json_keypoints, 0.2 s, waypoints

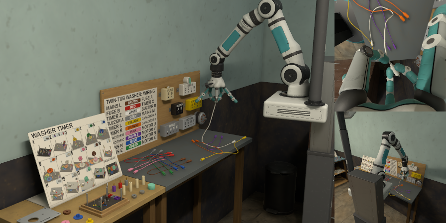R 513 -120 239, 3 -7 -100, 38 -92 8, 20, tips 0 -18 133, 111 -36 130, 11 14 133, -11 14 133, -112 -36 130. Base. Camera -255 2130 721, 42 -88 -22, -90 -43 0
{"arm": {"points": [510.3, -111.2, 358.9, 506.0, -101.6, 237.8, 521.0, -138.1, 240.8], "thumb": [0.0, -17.6, 132.9], "index": [111.5, -36.3, 130.5], "middle": [10.9, 14.2, 132.9], "ring": [-10.9, 14.1, 132.9], "little": [-111.5, -36.4, 130.4]}, "base": [0.0, 0.0, 0.000]}

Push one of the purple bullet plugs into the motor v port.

{"arm": {"points": [493.0, -135.2, 309.7, 491.7, -125.4, 189.5, 494.6, -149.5, 190.0], "thumb": [0.0, -17.4, 132.8], "index": [113.3, -36.9, 129.2], "middle": [-6.1, 13.2, 123.9], "ring": [5.6, 11.1, 123.9], "little": [-113.1, -36.8, 128.6]}}
